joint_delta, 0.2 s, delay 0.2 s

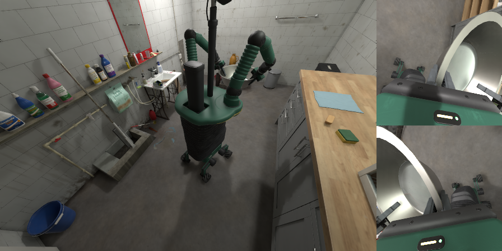R joints 19 13 8 120 37 51 -23, 439 -142 1019, 12 48 -87, -19 -85 -50, 13. L joints 76 20 72 128 17 33 -4, 445 147 1019, 28 -44 -86, 21 -84 50, 13. Torso joints 637. Base. Camera -720 -602 1648, 43 55 -71, 72 -68 -9

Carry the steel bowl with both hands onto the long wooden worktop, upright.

R503503500497502507493487 L507502507503505495494487 B561531448
